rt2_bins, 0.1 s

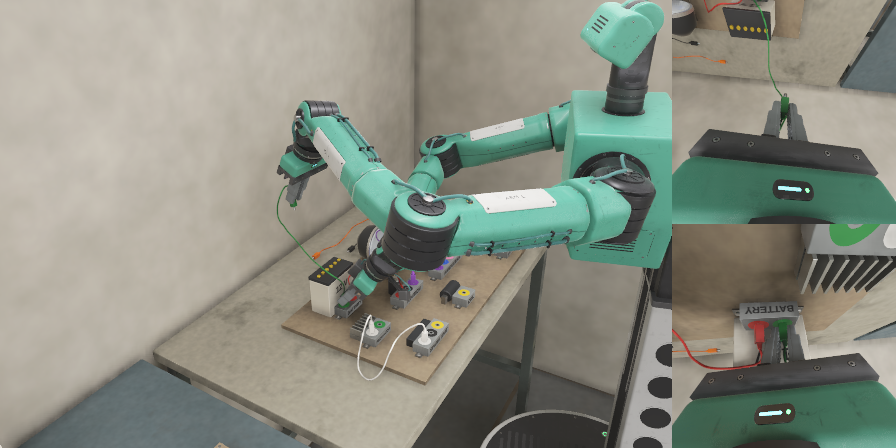R 632 143 905, 65 -1 -76, 2 100 1, 11. L 706 222 1220, 40 -16 -90, 37 93 0, 11. Base. Camera 218 1276 1740, 31 -83 -46, -94 -32 -6

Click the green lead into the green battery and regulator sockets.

0 128 128 131 128 128 128 255 128 128 128 128 128 128 255 128 128 128
